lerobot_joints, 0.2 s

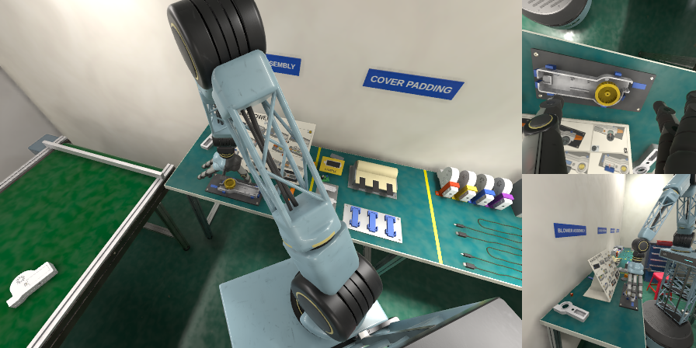R joints -21 38 -14 118 28 20 -78, 651 106 904, 11 3 -99, 46 88 8, 152, tips 0 -92 176, 30 125 157, 0 90 178, -30 123 159. Torso joints 570. Camera 11 178 1715, 59 -21 -78, -33 -94 0
{"j1.pos": -21.3, "j2.pos": 38.3, "j3.pos": -14.0, "j4.pos": 117.9, "j5.pos": 28.0, "j6.pos": 20.4, "j7.pos": -77.5, "grip.pos": 100, "thumb_x.pos": 0.0, "thumb_y.pos": -91.6, "thumb_z.pos": 176.2, "index_x.pos": 30.3, "index_y.pos": 124.5, "index_z.pos": 157.0, "middle_x.pos": 0.0, "middle_y.pos": 90.4, "middle_z.pos": 178.4, "ring_x.pos": -30.3, "ring_y.pos": 122.7, "ring_z.pos": 158.8, "t1.pos": 569.9}

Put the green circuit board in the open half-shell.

{"j1.pos": -21.5, "j2.pos": 38.0, "j3.pos": -14.2, "j4.pos": 117.9, "j5.pos": 27.9, "j6.pos": 20.6, "j7.pos": -77.3, "grip.pos": 100, "thumb_x.pos": 0.0, "thumb_y.pos": -89.6, "thumb_z.pos": 176.2, "index_x.pos": 30.3, "index_y.pos": 123.6, "index_z.pos": 157.6, "middle_x.pos": 0.0, "middle_y.pos": 87.4, "middle_z.pos": 178.5, "ring_x.pos": -30.3, "ring_y.pos": 124.4, "ring_z.pos": 157.2, "t1.pos": 570.0}
